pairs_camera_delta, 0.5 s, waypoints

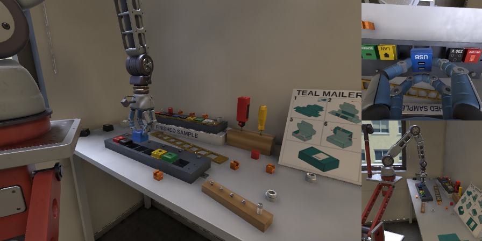R -149 42 707, 0 97 25, -83 -13 54, 32, tips 19 -24 145, 18 24 146, -18 5 141, -18 -4 141. Camera 324, -1 -97 -25

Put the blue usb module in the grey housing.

position x=+2 y=+26 z=+5 rotation rx=+0.2 ry=+3.6 rz=+0.7 grip=-14 thumb thumb_x=+0 thumb_y=+42 thumb_z=-26 index index_x=+0 index_y=-58 index_z=-46 middle middle_x=+0 middle_y=-42 middle_z=-38 ring ring_x=+0 ring_y=+42 ring_z=-39
